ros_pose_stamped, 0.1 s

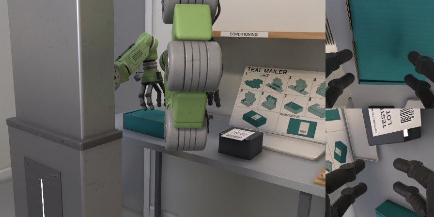R 447 -60 954, 69 -13 -71, -70 13 -71, 36, tips 18 -26 147, 18 26 147, -18 27 147, -18 -26 146. L 496 222 919, 0 -21 -98, 100 0 0, 72, tips 18 44 147, 18 -44 147, -18 -44 147, -18 44 147. Base. Camera -555 -620 1211, 77 59 -22, 61 -79 2
right_pose: {position: {x: 0.4472, y: -0.0601, z: 0.9545}, orientation: {x: -0.592, y: 0.710, z: -0.295, w: 0.244}}
right_gripper: {position: 0.0361}
right_thumb: {thumb_x: 0.0184, thumb_y: -0.0262, thumb_z: 0.1467}
right_index: {index_x: 0.0184, index_y: 0.0259, index_z: 0.1468}
right_middle: {middle_x: -0.0184, middle_y: 0.0265, middle_z: 0.1468}
right_ring: {ring_x: -0.0184, ring_y: -0.0264, ring_z: 0.1465}
left_pose: {position: {x: 0.4963, y: 0.2224, z: 0.9190}, orientation: {x: 0.704, y: 0.703, z: -0.073, w: 0.073}}
left_gripper: {position: 0.0724}
left_thumb: {thumb_x: 0.0182, thumb_y: 0.0444, thumb_z: 0.1468}
left_index: {index_x: 0.0184, index_y: -0.0440, index_z: 0.1468}
left_middle: {middle_x: -0.0184, middle_y: -0.0440, middle_z: 0.1467}
left_ring: {ring_x: -0.0184, ring_y: 0.0441, ring_z: 0.1466}
base: {forward: 0.0000, left: 0.0000, turn_left: 0.000}

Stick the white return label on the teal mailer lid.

right_pose: {position: {x: 0.4481, y: -0.0596, z: 0.9541}, orientation: {x: -0.592, y: 0.709, z: -0.295, w: 0.243}}
right_thumb: {thumb_x: 0.0184, thumb_y: -0.0265, thumb_z: 0.1468}
right_index: {index_x: 0.0184, index_y: 0.0263, index_z: 0.1469}
right_middle: {middle_x: -0.0184, middle_y: 0.0269, middle_z: 0.1469}
right_ring: {ring_x: -0.0184, ring_y: -0.0267, ring_z: 0.1465}
left_pose: {position: {x: 0.4971, y: 0.2230, z: 0.9185}, orientation: {x: 0.704, y: 0.703, z: -0.074, w: 0.073}}
left_gripper: {position: 0.0728}
left_thumb: {thumb_x: 0.0182, thumb_y: 0.0447, thumb_z: 0.1469}
left_index: {index_x: 0.0184, index_y: -0.0447, index_z: 0.1472}
left_middle: {middle_x: -0.0184, middle_y: -0.0440, middle_z: 0.1471}
left_ring: {ring_x: -0.0184, ring_y: 0.0442, ring_z: 0.1470}
base: {forward: -0.0278, left: -0.0452, turn_left: -0.001}
